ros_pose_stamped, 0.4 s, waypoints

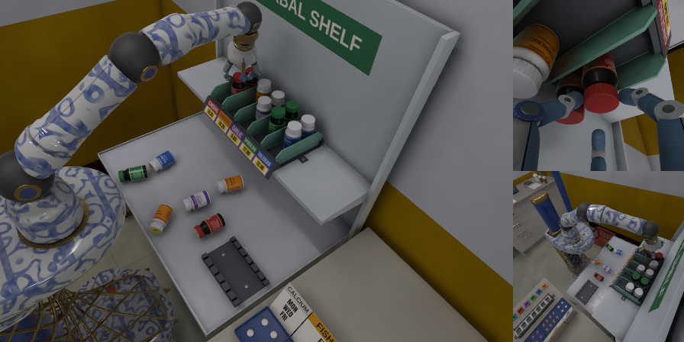R 704 145 1067, 19 37 -91, -49 84 24, 52, tips 0 -29 147, 31 17 148, -34 19 147. Base. Camera 142 -658 1728, 42 50 -76, 81 -59 5
pose: {position: {x: 0.7042, y: 0.1447, z: 1.0669}, orientation: {x: -0.233, y: 0.949, z: 0.162, w: 0.139}}
gripper: {position: 0.0525}
thumb: {thumb_x: 0.0000, thumb_y: -0.0287, thumb_z: 0.1471}
index: {index_x: 0.0305, index_y: 0.0172, index_z: 0.1481}
middle: {middle_x: -0.0338, middle_y: 0.0195, middle_z: 0.1468}
base: {forward: 0.0000, left: 0.0000, turn_left: 0.000}

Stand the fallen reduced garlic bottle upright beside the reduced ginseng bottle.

pose: {position: {x: 0.7042, y: 0.1446, z: 1.0669}, orientation: {x: -0.233, y: 0.949, z: 0.162, w: 0.139}}
gripper: {position: 0.0616}
thumb: {thumb_x: 0.0000, thumb_y: -0.0377, thumb_z: 0.1471}
index: {index_x: 0.0325, index_y: 0.0189, index_z: 0.1469}
middle: {middle_x: -0.0347, middle_y: 0.0206, middle_z: 0.1468}
base: {forward: 0.0002, left: 0.0000, turn_left: 0.000}
